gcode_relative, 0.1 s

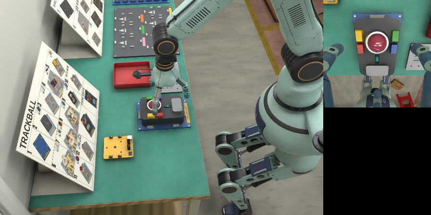R 404 54 105, -1 0 -100, -38 -92 0, 136, tips 0 -76 147, 66 38 147, -66 38 147. Base. Camera 385 809 972, 3 -63 -78, -100 -5 1

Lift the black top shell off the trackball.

G91 G1 X-2.2 Y-0.3 Z-11.0 A0.0 B0.0 C0.0 S136.2
